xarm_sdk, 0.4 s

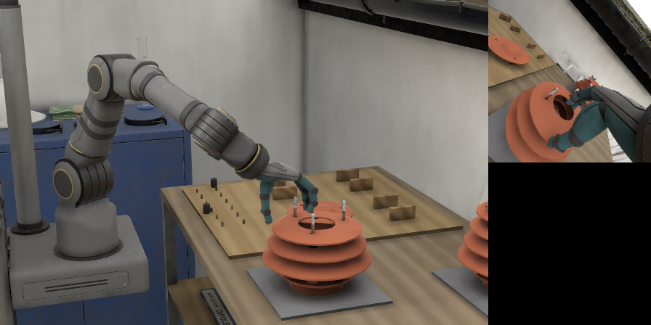R 392 -367 157, 18 3 -98, 98 3 18, 63, tips 13 1 104, 20 77 105, 5 78 105. Base. Camera -35 -1578 628, 26 92 -28, 96 -28 -1
arm.set_servo_cartesian([392.0, -366.6, 156.7, 169.8, -1.5, 92.2])
arm.set_gripper_position(669)
arm.move_thumb(13.1, 1.4, 104.3)
arm.move_index(19.9, 76.6, 105.1)
arm.move_middle(5.5, 78.3, 104.9)
base.move(0.0, 0.0, 0.0)

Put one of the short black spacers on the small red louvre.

arm.set_servo_cartesian([391.4, -366.1, 189.5, 169.8, -1.5, 92.2])
arm.set_gripper_position(656)
arm.move_thumb(13.1, 2.0, 104.2)
arm.move_index(19.9, 76.9, 105.2)
arm.move_middle(5.5, 77.6, 104.9)
base.move(-0.1, 0.1, 0.0)
